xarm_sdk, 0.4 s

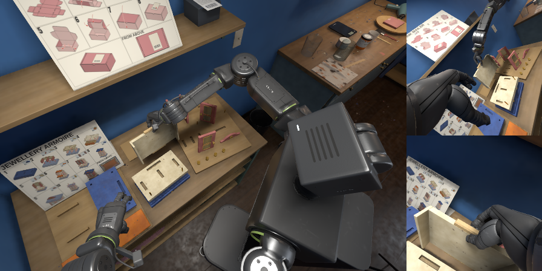R 617 -80 337, 12 27 -95, 94 -35 2, 6, tips 13 30 104, 18 48 105, 7 48 105, -8 34 49, -17 32 45. L 441 251 474, 11 -17 -98, -55 81 -20, 66, tips 13 0 105, 20 -79 105, 5 -78 105, -8 -34 55, -18 -33 50. Base. Camera 221 258 1069, 22 -48 -85, -89 -46 4
right.set_servo_cartesian([616.8, -79.7, 337.0, 178.9, -17.3, 69.6])
right.set_gripper_position(61)
right.move_thumb(13.1, 29.8, 104.3)
right.move_index(18.2, 48.3, 105.1)
right.move_middle(6.6, 48.0, 104.8)
right.move_ring(-7.9, 34.3, 48.8)
right.move_little(-17.2, 32.1, 45.2)
left.set_servo_cartesian([441.1, 251.2, 473.8, -168.2, -0.1, -146.1])
left.set_gripper_position(698)
left.move_thumb(12.7, 0.1, 104.7)
left.move_index(19.9, -79.0, 105.4)
left.move_middle(5.0, -78.3, 105.3)
left.move_ring(-8.1, -33.9, 55.1)
left.move_little(-17.9, -32.9, 50.4)
base.move(0.0, 0.0, 0.0)

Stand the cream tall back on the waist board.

right.set_servo_cartesian([600.9, -3.6, 308.4, 178.7, -18.1, 69.9])
right.set_gripper_position(0)
right.move_thumb(18.1, 65.3, 83.7)
right.move_index(16.3, 30.1, 96.8)
right.move_middle(3.9, 31.8, 95.2)
right.move_ring(-8.0, 34.5, 48.4)
right.move_little(-16.8, 32.0, 45.5)
left.set_servo_cartesian([441.1, 252.2, 473.7, -168.1, -0.1, -146.2])
left.set_gripper_position(695)
left.move_thumb(12.7, 0.8, 104.1)
left.move_index(19.9, -78.2, 105.2)
left.move_middle(5.0, -78.5, 105.3)
left.move_ring(-8.1, -33.9, 54.4)
left.move_little(-17.7, -33.0, 50.4)
base.move(0.0, -0.1, 0.0)
